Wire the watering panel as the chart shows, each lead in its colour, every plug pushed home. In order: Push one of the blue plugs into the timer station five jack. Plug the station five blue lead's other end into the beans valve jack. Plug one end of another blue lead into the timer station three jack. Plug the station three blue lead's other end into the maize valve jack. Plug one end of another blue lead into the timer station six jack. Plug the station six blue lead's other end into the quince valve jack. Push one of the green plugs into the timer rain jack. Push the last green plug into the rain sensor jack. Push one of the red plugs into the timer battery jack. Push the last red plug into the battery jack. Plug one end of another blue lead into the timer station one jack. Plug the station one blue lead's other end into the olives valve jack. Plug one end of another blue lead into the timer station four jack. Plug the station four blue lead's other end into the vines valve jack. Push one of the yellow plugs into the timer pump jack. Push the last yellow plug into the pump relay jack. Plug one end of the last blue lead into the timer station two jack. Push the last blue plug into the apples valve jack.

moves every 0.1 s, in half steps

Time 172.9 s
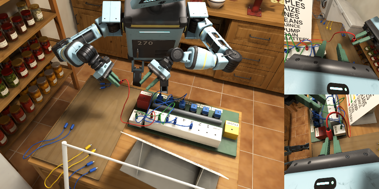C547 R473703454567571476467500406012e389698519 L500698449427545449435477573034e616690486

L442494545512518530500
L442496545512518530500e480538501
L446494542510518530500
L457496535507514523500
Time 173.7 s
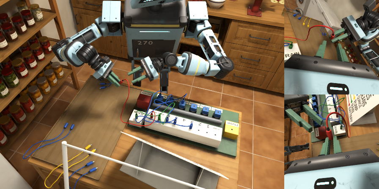C547 R473703454567570476467500406012e389698519 L486697460410527466457454578034e609702487

hold
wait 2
L491498495
L479496487
R500500500 L465494477
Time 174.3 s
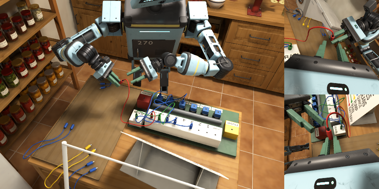C547 R473703455567571476467500406012e389698519 L484696459410527466457454578034e607701486

L455494472502500500500e456488484
L458498479e459490487
L470504486e471498492
L483504494e482504496
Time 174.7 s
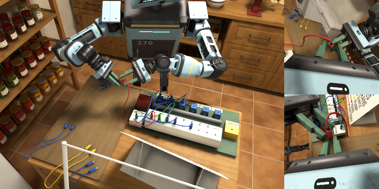C547 R473703454567571476467500406012e389698519 L475696454410528467457454578034e599700483

L492502497e492502499
Le498502500
hold
L500502502500500500466
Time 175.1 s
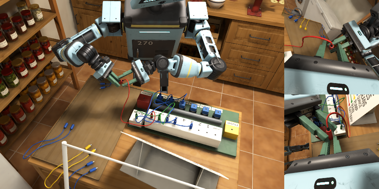C547 R473703455567571476467500406012e389698518 L474696454410527467457454578034e598700483

hold
L500500500
hold
R500500500500500500516
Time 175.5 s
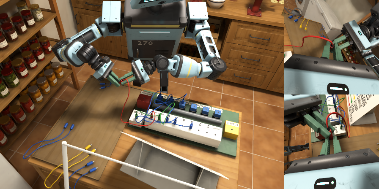C547 R473703455567570476467500406012e389698518 L474696454410527466457454578012e598700483

hold
hold
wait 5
R502500502
hold
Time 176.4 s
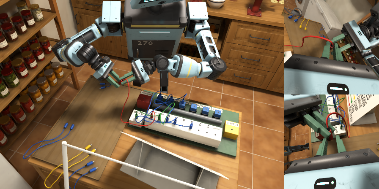C547 R473703455567570476467500406028e389698519 L474696454410527467457454578012e597700483

hold
hold
R487494504 L508494501
R472488513 L516486500
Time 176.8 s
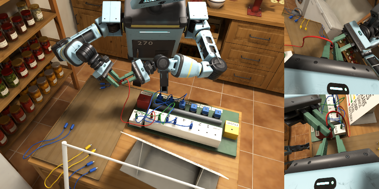C547 R471702455567571476466500406028e389698519 L475695454410527467457454578012e598700483

R454490532499496504500 L522482501497502496500
R441500553501494510500 L524486503494504487500e523454495
R435516570502490516500 L522496505491506477500e519440492
R437532583503486521500 L516506504488508470500e509434491
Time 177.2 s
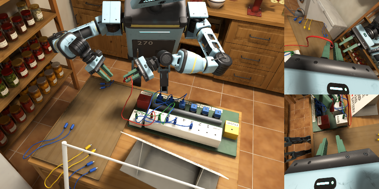C547 R458703468562576480472498404028e381693531 L480694455413536468455463581012e602692482

R438542589505484523500 L512514504486510468500
R438548587505484523500 L510514503484510466500
R441554583503486523500 L512514504484510466500
R443562581503486521500 L514514504486508466500
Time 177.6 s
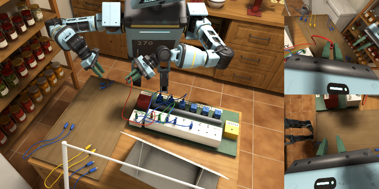C547 R445714486550586488483496402028e374681552 L483697455422553468454485588012e602680481

R445570580506486519500 L518518504488508468500
R448572576506486519500 L524526505487508472500
R449570570506486517500e509442558 L540542505490506483500e525492507
R453566565506486517500 L558556505495502489500
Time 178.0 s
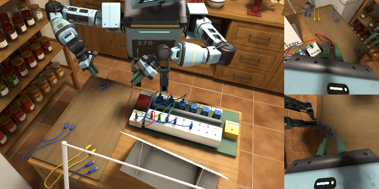C547 R434730502539592496494499400028e374665569 L489704456430563467457500590012e603674481

R466548548502490512500 L564566506
R480528532503494508500 L558572507
R490512515501498504500 L540570505
L522562503
